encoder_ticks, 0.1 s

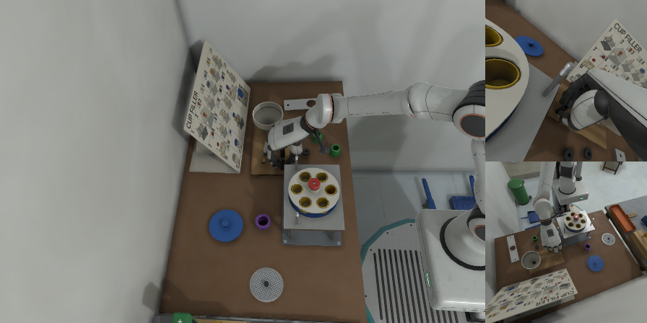R joints 34 22 106 39 33 -82, 620 -267 58, 1 0 -100, 100 2 1, 16, tips 22 49 176, 33 87 178, 9 86 177, -14 57 92, -30 55 83. Torso joints 376. Base. Camera 596 445 1173, 13 -53 -84, -99 -8 -10
2438,2294,3259,2494,2420,1119,16,22,49,176,33,87,178,9,86,177,-14,57,92,-30,55,83,376,0,0,2048

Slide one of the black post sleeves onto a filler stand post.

2438,2294,3259,2494,2420,1119,11,22,51,176,33,82,178,9,83,178,-14,57,94,-30,56,85,376,0,0,2048
